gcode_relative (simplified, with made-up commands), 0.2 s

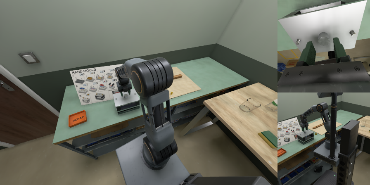R 475 -4 168, -1 0 -100, -15 -99 0, 46. Base. Head -28 48. Camera 10 129 696, 59 -31 -74, -47 -88 0

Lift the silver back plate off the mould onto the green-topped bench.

G91 G1 X0.7 Y-0.3 Z-6.6
